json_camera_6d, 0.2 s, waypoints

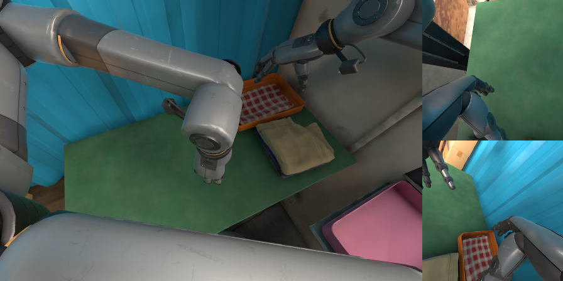R 188 -160 491, 7 40 91, -90 -36 23, 96, tips 16 -13 121, 29 107 123, 6 107 125, -18 107 121. L 8 29 462, 26 -19 95, 26 -93 -25, 96, tips 17 13 122, 29 -102 125, 6 -107 125, -18 -107 121. Base. Head 8 58. Camera 551, 0 -53 -85
{"right": {"position": [0.188, -0.160, 0.491], "rotation": [-0.424, 0.841, -0.336, -0.903, -0.362, 0.232], "gripper": 0.096, "thumb": [0.016, -0.013, 0.121], "index": [0.029, 0.107, 0.123], "middle": [0.006, 0.107, 0.125], "ring": [-0.018, 0.107, 0.121]}, "left": {"position": [0.008, 0.029, 0.462], "rotation": [-0.931, -0.310, 0.192, 0.258, -0.932, -0.254], "gripper": 0.096, "thumb": [0.017, 0.013, 0.122], "index": [0.029, -0.102, 0.125], "middle": [0.006, -0.107, 0.125], "ring": [-0.018, -0.107, 0.121]}, "base": [0.000, 0.000, 0.000], "head": [0.140, 1.012]}

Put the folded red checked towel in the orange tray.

{"done": true}
